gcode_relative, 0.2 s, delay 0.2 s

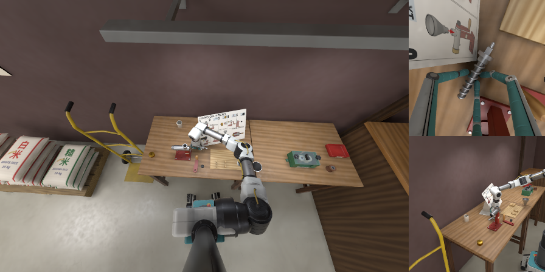R 563 38 15, 9 -3 -100, -95 29 -9, 25, tips 0 -29 200, 12 7 200, -13 7 200. Base. Camera 46 -7 1165, 48 -2 -88, -4 -100 0

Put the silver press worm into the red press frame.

G91 G1 X0.0 Y0.0 Z0.0 A0.0 B0.0 C0.0 S3.1
M100 (index) -3.7 -2.3 -0.7
M100 (middle) 3.2 -1.8 -0.8
